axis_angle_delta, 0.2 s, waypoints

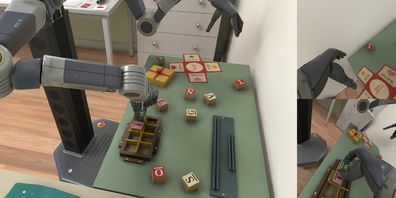R 364 -225 57, 0 -1 -100, -10 99 -1, 30, tips 15 23 125, 24 68 126, 6 68 126, -10 41 59, -21 40 54. L 562 219 172, 0 0 -100, -100 0 0, 96, tips 15 12 123, 21 -106 124, 4 -106 125, -13 -107 122, -28 -104 102. Base. Camera 589 -789 626, -25 72 -65, 95 32 -1

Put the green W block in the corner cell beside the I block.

right position: 0.0 0.0 -0.4; gripper: 1.5; thumb: 0.1 0.7 -0.1; index: 0.0 -0.3 0.0; middle: 0.0 -0.2 0.0; ring: 0.0 0.0 0.0; little: 0.0 0.0 0.0
left position: 0.0 0.0 0.0; rotation: -0.61 -0.79 0.06 0.1
base: 0.0 0.0 0.0
